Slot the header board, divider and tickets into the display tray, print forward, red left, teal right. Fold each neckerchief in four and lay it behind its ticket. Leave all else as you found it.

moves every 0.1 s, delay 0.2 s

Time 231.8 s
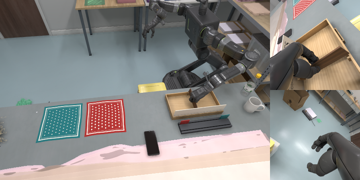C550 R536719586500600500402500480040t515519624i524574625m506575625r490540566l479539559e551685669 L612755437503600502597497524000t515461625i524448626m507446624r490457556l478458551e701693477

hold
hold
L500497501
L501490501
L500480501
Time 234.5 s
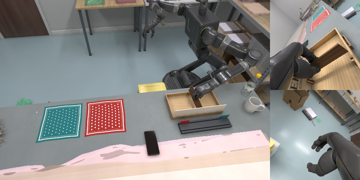C550 R535720586500600500402500480040t515519624i524574625m506575625r490540566l479539559e551685669 L613749438475595482593529522000t515461625i524448626m507446625r490457556l478458551e714700489

L501503501500499500500
L502501501
L503499501501498500500
L502499501
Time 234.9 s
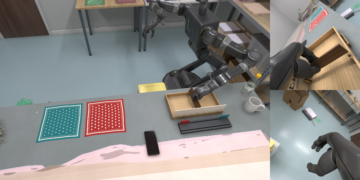C550 R535720586500600500402500480040t515519624i524574625m506575625r490540566l479539559e551685669 L613751437475595483593529522000t515461625i524448626m507446624r490457556l478458551e714700489

L501499501500499499500
L500500500499501498500
L499500498499501497500
L499500498499501497500
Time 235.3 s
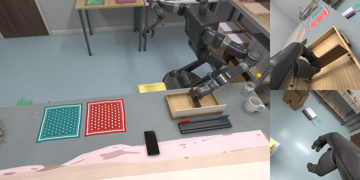C550 R535720586500600500402500480040t515519624i524574625m506575625r490540566l479539559e551685669 L614751437476595483593528524000t515461625i524448626m507446624r490457556l478458551e714699489

hold
hold
L500501501498501499500
L500502501497501498500
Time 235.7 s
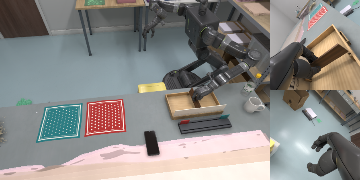C550 R535720586500600500402500480040t515519624i524574625m506575625r490540566l479539559e551685669 L614752437479596482594525522000t516461625i524448626m507446624r490457556l478458551e713698488

L501502501497502498500
L501500501498502498500
L502500501499502497500
L501499501500502497500t502484494m499505498
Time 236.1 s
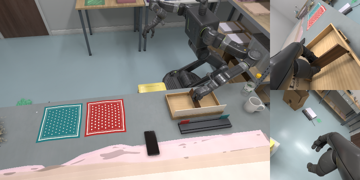C550 R535720586500600500402500480040t515519624i524574625m506575625r490540566l479539559e551685669 L614753437480596480595524520000t516461625i524448626m507446624r490457556l478458551e713698488

L499500501500501494500e493496493
L496501500501500490500
L495501500501499487500
L495501500501499488500i497510496
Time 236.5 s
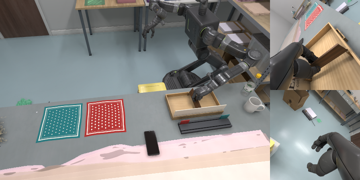C550 R535720586500600500402500480040t515519624i524574625m506575625r490540566l479539559e551685669 L614753437486597479597518517000t515461625i524447626m506446625r490457556l478458551e711696485

L496500501500499492500
hold
hold
hold
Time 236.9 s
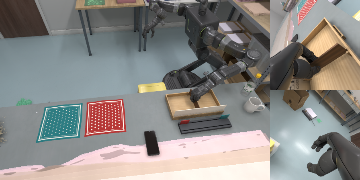C550 R535720585500600500402500480040t515519624i524574625m506575625r490540566l479539559e551685669 L613754437500598480598504519000t515461625i524447626m506446625r490457556l478458551e706692481

L500505501
L500511501
L500516501
L500514501
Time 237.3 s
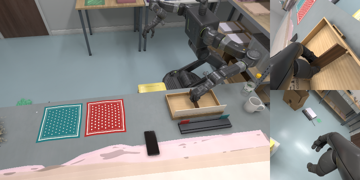C550 R535720586500600500402500480040t515519624i524574625m506575625r490540566l479539559e551685669 L613755437500598480598504519000t515461625i524447626m506446625r490457556l478458551e706692481

L501509501
hold
hold
hold
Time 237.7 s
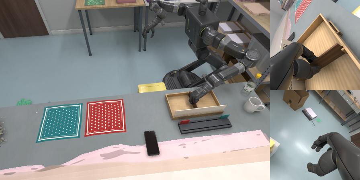C550 R535720585500600500402500480040t515519624i524574625m506575625r490540566l479539559e551685669 L613760437500598480598504519000t515461625i524447626m506446625r490457556l478458551e705692480

hold
Lt501492498i499505499m500503499
L500499501t499500500i500501500m500501500
Lt500501500i500499500m500499500
Lt500501500i499498500m500498500
Lt500502500i500495501m500497500
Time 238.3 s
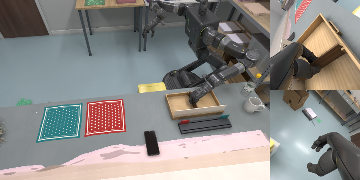C550 R535720586500600500402500480040t515519624i524574625m506575625r490540566l479539559e551685669 L613760437500598480598504519001t515462625i524447627m506445625r490457556l478458551e705692480

Lt500502500i500497500m500497500
Lt500508500i500491499m500492500r500502504l501502502
Li500491499l500501503
Li500494499m500496500r500502507l501502505
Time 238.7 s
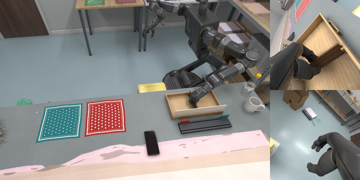C550 R535720585500600500402500480040t515519624i524574625m506575625r490540566l479539559e551685669 L613761437500598480598504519007t514464625i524443627m506442625r490457556l478458551e705692480

Lr500500504l500501504
Lr500500504
Ll500500502
L500493501r500500502e501504501
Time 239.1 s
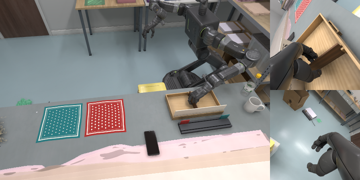C550 R535720586500600500402500480040t515519624i524574625m506575625r490540566l479539559e551685669 L613761437500598480598504519020t515471625i524436626m506436625r490459563l478460556e705692480

L500485501l500500502
L500473501r500501501
L500462501r500501501
L500455500l501501501
